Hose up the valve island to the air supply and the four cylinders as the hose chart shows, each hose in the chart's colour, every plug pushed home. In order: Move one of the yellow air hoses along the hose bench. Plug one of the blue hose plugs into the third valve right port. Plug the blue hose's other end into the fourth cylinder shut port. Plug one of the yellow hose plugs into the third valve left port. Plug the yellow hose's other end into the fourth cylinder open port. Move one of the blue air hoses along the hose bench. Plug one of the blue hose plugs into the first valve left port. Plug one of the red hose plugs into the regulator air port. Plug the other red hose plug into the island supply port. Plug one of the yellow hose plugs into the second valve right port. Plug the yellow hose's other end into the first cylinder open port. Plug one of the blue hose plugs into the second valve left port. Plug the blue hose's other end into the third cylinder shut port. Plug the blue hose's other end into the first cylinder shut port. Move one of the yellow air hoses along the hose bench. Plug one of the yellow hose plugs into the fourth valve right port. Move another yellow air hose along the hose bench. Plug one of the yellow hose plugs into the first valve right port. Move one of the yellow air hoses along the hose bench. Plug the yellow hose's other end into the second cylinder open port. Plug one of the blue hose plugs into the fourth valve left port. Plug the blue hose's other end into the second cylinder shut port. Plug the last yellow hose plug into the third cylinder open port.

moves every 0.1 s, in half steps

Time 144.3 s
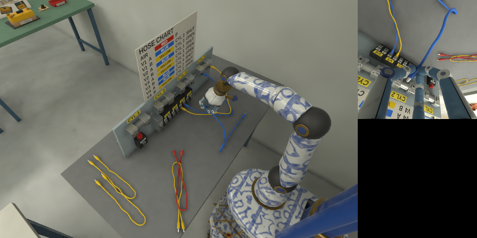C552 R528694420477596518448504415005t500487645i506507644m495509642e593622343

R428568490492500488500
R428568488490500490500
R428568492490500490500
R428568494492500490500
R434568500494500492500
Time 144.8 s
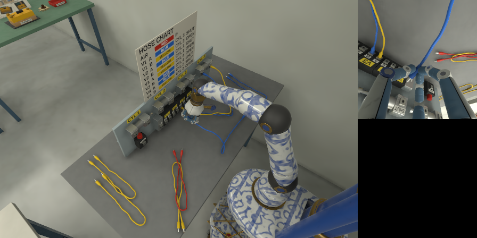C552 R508713417488599510448502415005t500487645i506507644m495509642e571629352

R440570506496500494500
R446570516496500496500
R450568524
R456564528
R462560530
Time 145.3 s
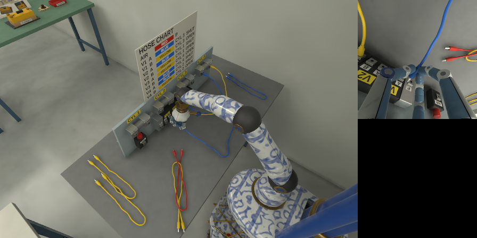C552 R495732422491599507448501414005t500487645i506507644m495509642e554642361

R468550528
R472542524
R480532518
R486522514
R490514510
